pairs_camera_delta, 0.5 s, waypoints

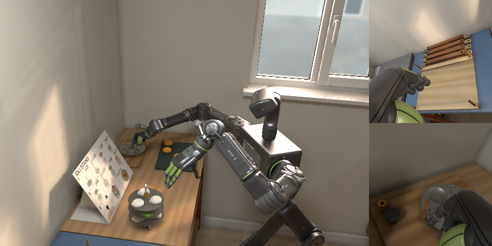R -290 150 2111, -39 89 22, -48 -40 78, 21, tips 15 22 124, 15 72 126, 7 44 74, -10 40 66, -22 39 59. L -8 201 1312, -3 89 45, 94 -12 30, 96, tips 15 12 123, 21 -106 124, 4 -106 125, -13 -107 122, -28 -104 102. Base. Camera 1194, 3 -89 -45

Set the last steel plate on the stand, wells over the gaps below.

R: position x=-35 y=-35 z=+135 rotation rx=-0.3 ry=+16.3 rz=+8.5 thumb thumb_x=+0 thumb_y=+0 thumb_z=+0 index index_x=+0 index_y=+0 index_z=+0 middle middle_x=+0 middle_y=+0 middle_z=+0 ring ring_x=+0 ring_y=+0 ring_z=-1 little little_x=+0 little_y=+0 little_z=+0 | L: position x=+0 y=+0 z=+0 rotation rx=+0.0 ry=+0.0 rz=+0.0 | base forward=+0 left=+0 turn_left=+0.0
